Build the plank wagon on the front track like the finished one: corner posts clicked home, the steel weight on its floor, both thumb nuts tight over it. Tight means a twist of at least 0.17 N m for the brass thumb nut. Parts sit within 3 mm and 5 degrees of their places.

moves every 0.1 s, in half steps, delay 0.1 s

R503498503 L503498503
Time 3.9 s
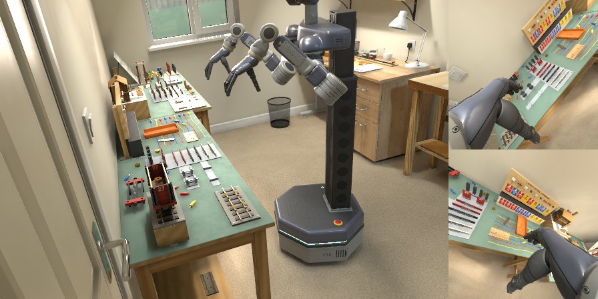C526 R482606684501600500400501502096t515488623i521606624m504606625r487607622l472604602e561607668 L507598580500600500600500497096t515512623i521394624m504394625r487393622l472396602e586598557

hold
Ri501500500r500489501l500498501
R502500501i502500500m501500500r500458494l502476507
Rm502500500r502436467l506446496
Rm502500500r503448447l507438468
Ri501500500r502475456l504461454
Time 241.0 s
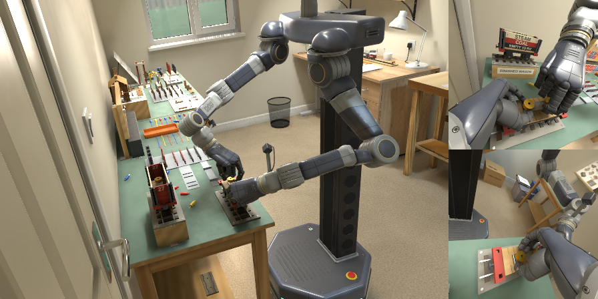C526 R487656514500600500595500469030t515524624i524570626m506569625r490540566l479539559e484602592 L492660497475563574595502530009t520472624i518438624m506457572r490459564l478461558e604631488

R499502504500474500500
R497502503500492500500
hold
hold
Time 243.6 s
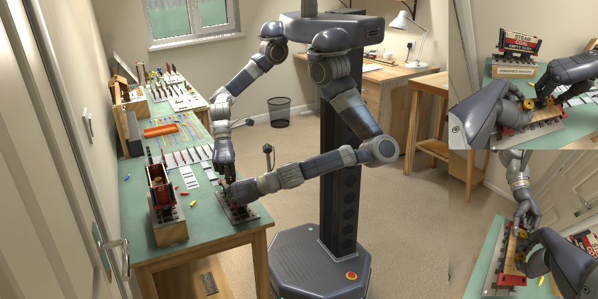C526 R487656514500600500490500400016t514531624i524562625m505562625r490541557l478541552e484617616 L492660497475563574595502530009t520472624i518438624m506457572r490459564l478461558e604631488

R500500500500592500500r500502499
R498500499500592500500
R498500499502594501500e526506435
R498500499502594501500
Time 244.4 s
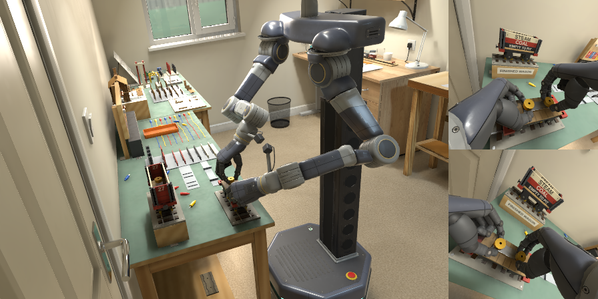C526 R487656514499600500403499477016t514531624i524562625m505562625r490543556l478542551e497622596 L492660497475563574595502530009t520472624i518438624m506457572r490459564l478461558e604631488

Rt502508498i499495499m501496499
hold
R499500502500492500500t501504499i500497499m500498499
R499500502500480500500t499500500i500500499m499500500e487500517
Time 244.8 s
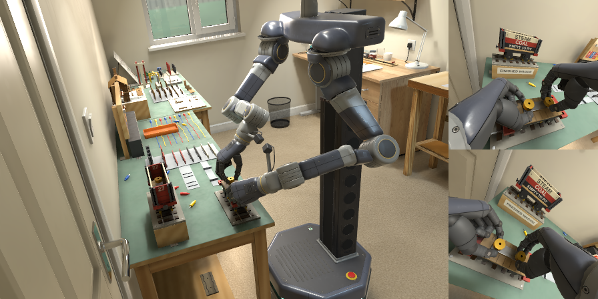C526 R487656514499600500403499477016t515531624i524562625m506562626r490543556l478542551e497622595 L492660497475563574595502530009t520472624i518438624m506457572r490459564l478461558e604631488

R500500500501454498500t499499500i500502500m499502500
R500500500501424498500t499497500i500503500m500503500
R499500502500408500500t499496500i500504500m500504500e473502575
R499500502500404500500t500495500i500505500m500505500r500499502l500499501
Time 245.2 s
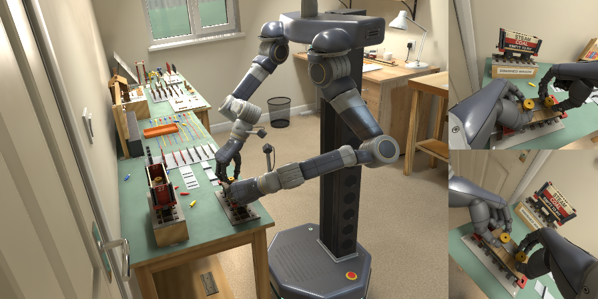C526 R487656514500600500421500439022t515528624i524565625m505565625r490543556l478542551e494623603 L492660497475563574595502530009t520472624i518438624m506457572r490459564l478461558e604631488

R499500502498404499500t500497500i499504500m500504500r500498506l500500503e468482559
R500502500498404499500m501502500r500499505l500499503
R498500501500406500500r500499503l501498506
R498500499501408498500r500498504
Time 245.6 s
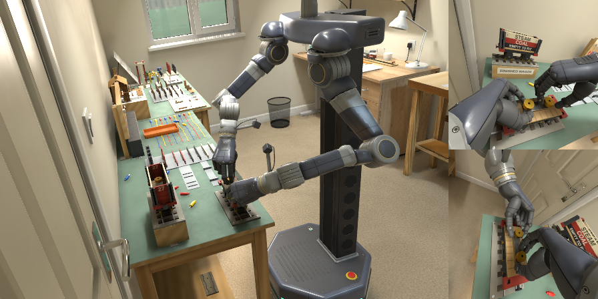C526 R487656514499600500482500402029t514524624i524569625m506569626r490541561l478541554e487620616 L492660497475563574595502530009t520472624i518438624m506457572r490459564l478461558e604631488

R498500499499410498500l500500503
R498498499499410498500r500499503l500500502
R498500499500408500500r500500502
R499500498500406500500
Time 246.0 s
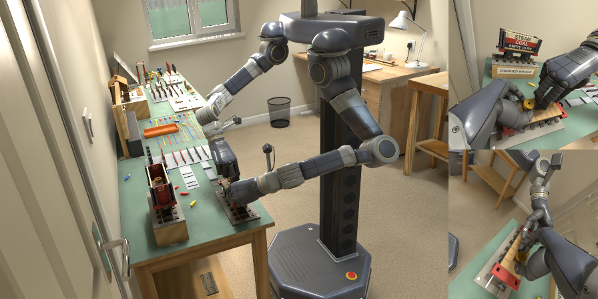C526 R487656514500600500548500412030t514524624i524569625m506569626r490539565l478540559e482613613 L492660497475563574595502530009t520472624i518438624m506457572r490459564l478461558e604631488

R501500498498404499500r500501501
R500500500498404499500
R500500500500416500500
R500500500500440500500
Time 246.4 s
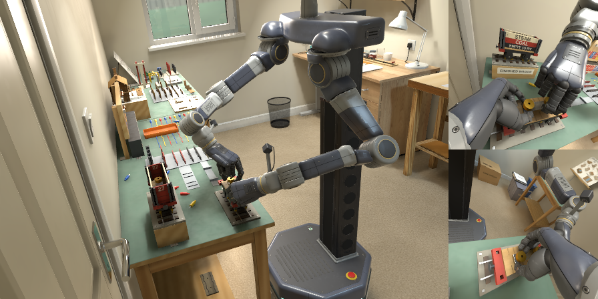C526 R487656514500600500594499465030t514524624i524569625m506569626r490540566l478539559e483604594 L492660497475563574595502530009t520472624i518438624m506457572r490459564l478461558e604631488

R500500500500466500500
hold
hold
hold
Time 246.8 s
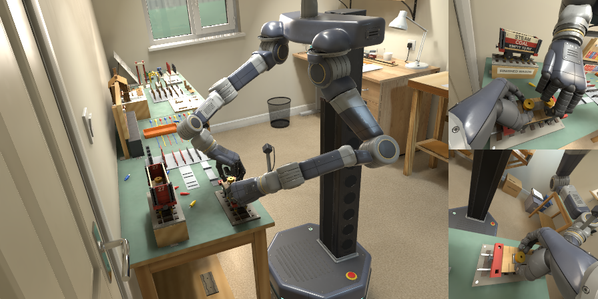C526 R487656514501600500599499486030t514524624i524569625m506569626r490540566l478539559e487598583 L492660497475563574595502530009t520472624i518438624m506457572r490459564l478461558e604631488

hold
Rt501505500i500496500m500495500
R499500502
Rt500505500i500495500m500494500
Rt500499500i500495500m500494500
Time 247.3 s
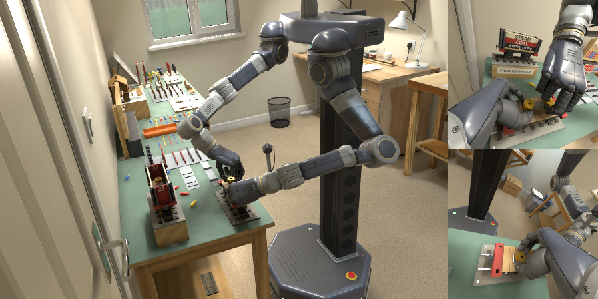C526 R487656514500600500599500486022t515528624i524566625m506565626r490540566l478539559e487598583 L492660497475563574595502530009t520472624i518438624m506457572r490459564l478461558e604631488

Rt500499500i500495500m500494500
Ri500495500m500500499
Ri500495500
Rt500504499i500499499m500496498
Rt501509498i499497499m500493499r500500499l501500499
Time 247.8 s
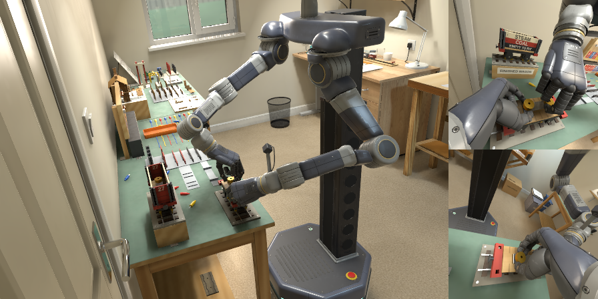C526 R487656514501600500599499486020t515526625i524561626m506563625r490540566l478539559e487599584 L492660497475563574595502530009t520472624i518438624m506457572r490459564l478461558e604631488

Rt501509498i499497498r500500497l501500497
R498500501500520500500t501510498i499495499m499493498e486506527
R498502501500558500500i499495498r500500497
R497502503500586500500t500510497m499493497r500500497l500500498
R497500503500594500500t500512497i499494498m500492497l500500498e480550603
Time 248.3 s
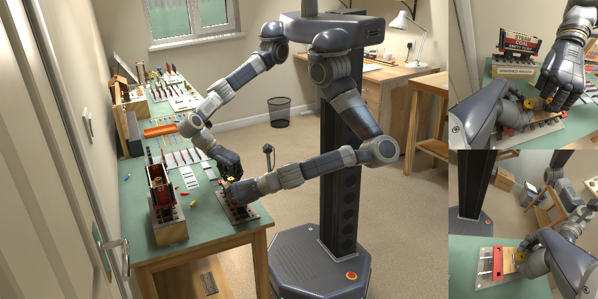C526 R487656514500600500594500467017t515528624i524561625m506561626r490540563l479539556e484601591 L492660497475563574595502530009t520472624i518438624m506457572r490459564l478461558e604631488

R498502501500594500500t501513496m500491496r500500497l500501498
R499500502500596500500i499493498m500490496r500500497l501501498
R499500502498594499500l500501498
R499500502498590499500r500501498l500501498e507522548
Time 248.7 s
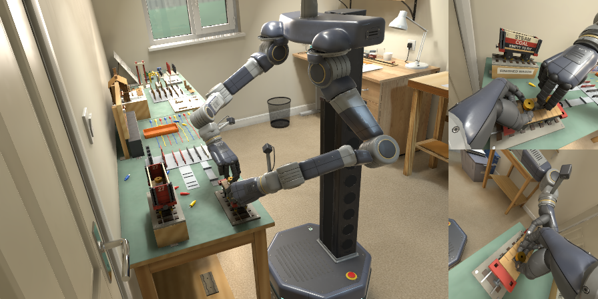C526 R487656514500600501550501413016t515530624i524561625m506562626r490540559l479540554e482611610 L492660497475563574595502530009t520472624i518438624m506457572r490459564l478461558e604631488

R499500502500588500500
R499500502500588500500
R499500502500590500500r499501499l500501499
R499500502500592500500
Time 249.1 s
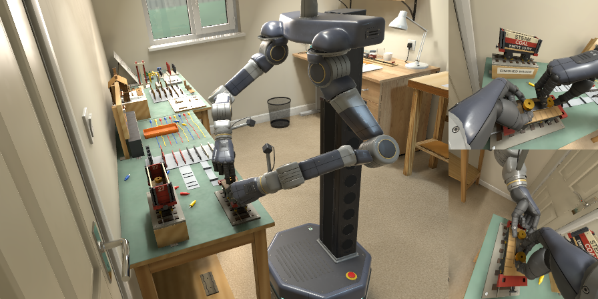C526 R487656514500600500486500401016t515530624i524561625m507562626r491541558l479541552e484616617 L492660497475563574595502530009t520472624i518438624m506457572r490459564l478461558e604631488

R499500502500594500500
R499500502500596500500m499489495r500501499e527512437
R499500502502596501500
R499500502502596501500
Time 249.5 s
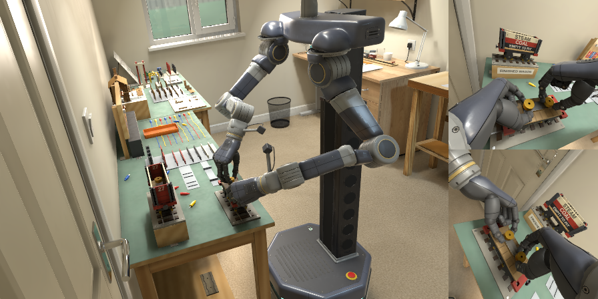C526 R487656514501600499426500433016t515529624i524561625m507561626r490542557l478542551e490622608 L492660497475563574595502530009t520472624i518438624m506457572r490459564l478461558e604631488

R501500502502584501500e529490425
R501498502502548501500
hold
R501500502500502500500
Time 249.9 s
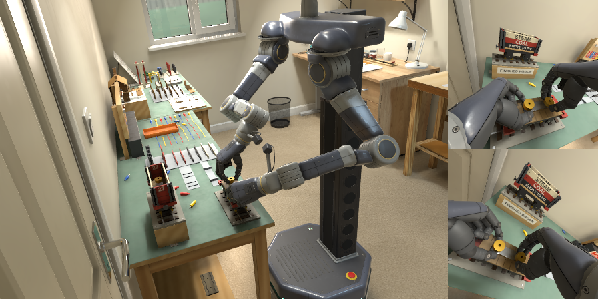C526 R487656514500600500401500483016t515529624i524560625m506561625r490542556l478542551e496620594 L492660497475563574595502530009t520472624i518438624m506457572r490459564l478461558e604631488

hold
hold
R501500502500488500500t500508498i499496499m500493497
R501500502500472500500t500502500i500499500m500498500
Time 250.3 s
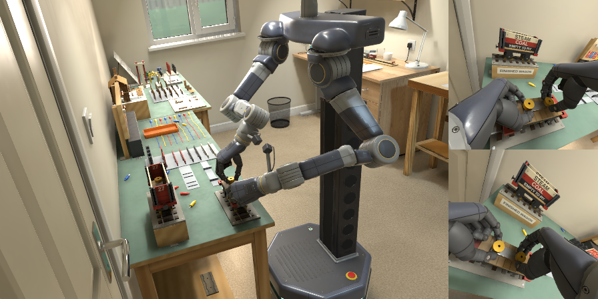C526 R487656514500600500401500483016t515529624i524560625m506561625r490542556l478542551e496620593 L492660497475563574595502530009t520472624i518438624m506457572r490459564l478461558e604631488

R501500502502442501500t500499500i500501500m500501500
R501500502502416501500t499498500i500502500m500503500e471504571
R501500502500404500500t499497500i500503500m500504500
R502500501499402498500t499495500i500506500m500507500r500500501l500500501e468490572
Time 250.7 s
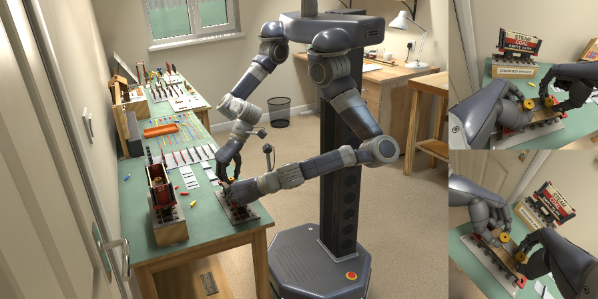C526 R487656514499600501421500439021t515527624i524564626m506563626r490542556l478542551e492621603 L492660497475563574595502530009t520472624i518438624m506457572r490459564l478461558e604631488

R500500500499402498500t500498500i500506499r500500503l500498503
R498500499500402500500m500504499r500499503l501497504
R498500501500406500500i500502500r500498507l500499504
R498500501498410499500r500499505l500500502
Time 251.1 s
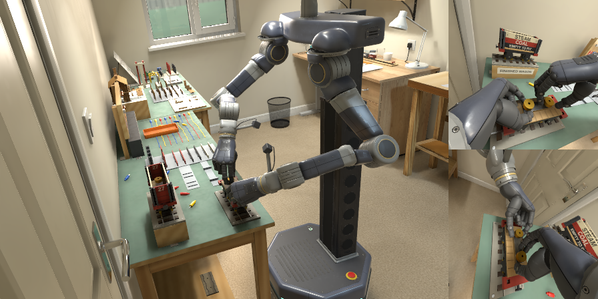C526 R487657514499600501483501401030t515524624i524570625m506570625r490542559l478540554e485618616 L492660497475563574595502530009t520472624i518438624m506457572r490459564l478461558e604631488

R496500499499412498500i500499500l500500502
R496498499501412498500m500499500r500500502
R499498498498424499500r500500502l500500502
R501500498498444499500
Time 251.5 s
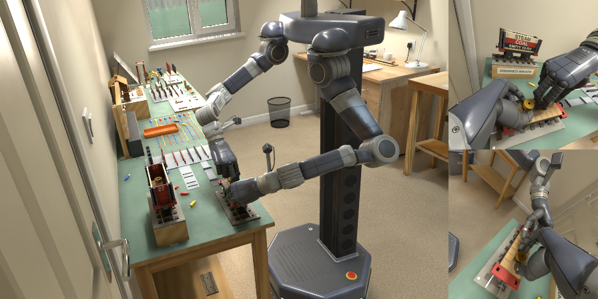C526 R487656514500600500546500411030t515524624i524569625m506570625r490540564l478540557e481611613 L492660497475563574595502530009t520472624i518438624m506457572r490459564l478461558e604631488

R500500500500468500500l500500502
R499500502500488500500r500500501l501500501
R499500502
R499500502500500500500l501499501
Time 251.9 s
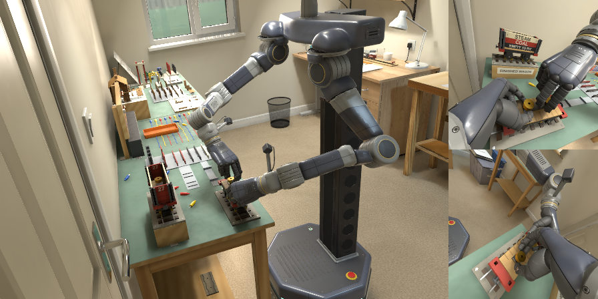C526 R487656514500600500563500423029t515524624i524569625m506569625r490541566l478540559e481609607 L492660497475563574595502530009t520472624i518438624m506457572r490459564l478461558e604631488

hold
R500500500t500504500i500496500m500496500
hold
Rt500504500i500496500m500496500
Rt500504500i500496500m500496500
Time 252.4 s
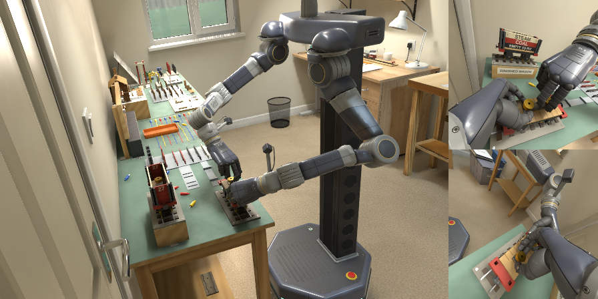C526 R487656514500600500563500423023t515528624i524566625m506566625r490540566l479539560e481609607 L492660497475563574595502530009t520472624i518438624m506457572r490459564l478461558e604631488

Rt500504500i500496500m500496500
Rt500499500i500496500m500496500
Rt500502500i499499500m500499500
Rt501508498i499498499m500497499r500500498l500500498
Rt501514496i499496498m500495497r500500497
Rt501515496i499494498m500494497l501500497
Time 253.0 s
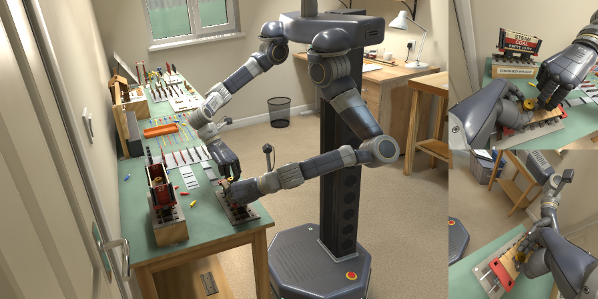C526 R487656514500600500563500423019t515529625i524563625m506563626r490540566l479539559e481609607 L492660497475563574595502530009t520472624i518438624m506457572r490459564l478461558e604631488

R500500500500522500500t501514496i499493498m499493497r500500497l501501497e496502520
R500500500500556500500r500500497
R499500502500578500500r500500497l500500498
R499500502500584500500m500494498r500500497l500500498
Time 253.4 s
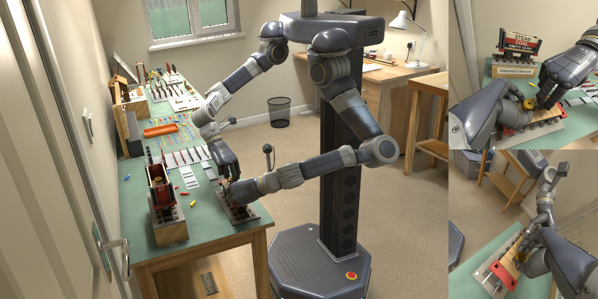C526 R487656514500600500547500412017t515531624i524563625m506562625r490540562l479540556e481610611 L492660497475563574595502530009t520472624i518438624m506457572r490459564l478461558e604631488

R500500500500586500500
R500500500500586500500r500501497l500501498
R500500500500586500500
R500500500500586500500e523524471
